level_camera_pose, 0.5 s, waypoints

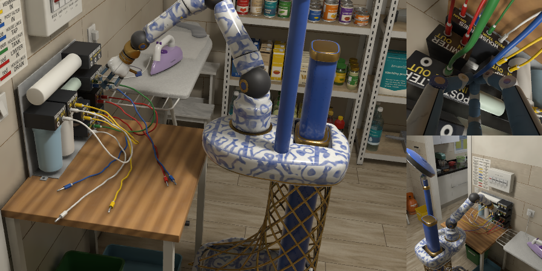R -356 853 1938, -60 79 11, -17 1 -99, 0, tips 0 -8 143, 6 3 142, -4 3 142. Base. Camera 1075, 2 48 88, 100 -4 0
R411713735440579511483501401000t500500500i500500500m500500500 B500500500

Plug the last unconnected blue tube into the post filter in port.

R412713734439579511483501401028t500485504i514508506m486508505
